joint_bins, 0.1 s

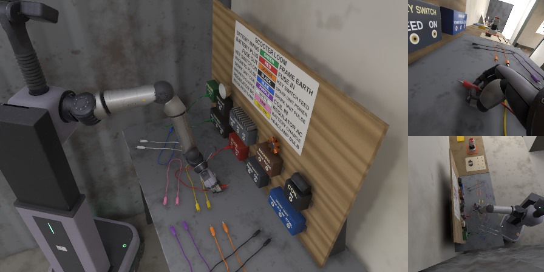R joints 119 62 -38 91 60 37 41, 112 -668 5, 17 -56 -81, -92 -38 7, 1, tips 15 27 90, 15 47 92, 6 36 59, -8 34 53. Torso joints 799. Base. Camera -785 -793 1062, 74 17 -65, 22 -98 0

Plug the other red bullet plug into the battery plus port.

139 112 120 143 136 124 126 0 128 126 129 128 130 130 128 128 127 128 128 128 128 128 128 128
